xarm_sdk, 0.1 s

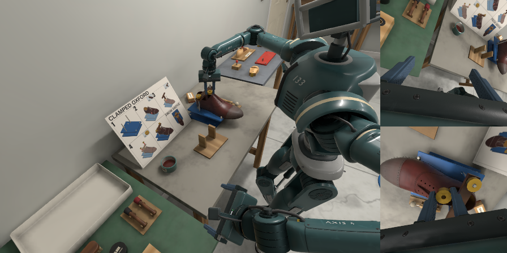R 460 -248 1035, 0 0 -100, 98 18 0, 28. L 332 412 1077, 56 -48 -68, -29 -88 38, 110. Base. Camera 296 684 1634, 23 -71 -66, -97 -23 -9
right.set_servo_cartesian([459.6, -247.8, 1034.8, 179.8, 0.0, 100.4])
right.set_gripper_position(217)
left.set_servo_cartesian([332.2, 412.3, 1077.3, 150.7, -38.8, 1.1])
left.set_gripper_position(850)
base.move(0.0, 0.0, 0.0)

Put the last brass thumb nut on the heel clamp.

right.set_servo_cartesian([467.7, -271.5, 1038.8, 179.8, 0.0, 119.9])
right.set_gripper_position(0)
left.set_servo_cartesian([332.2, 412.3, 1077.3, 150.8, -38.7, 1.1])
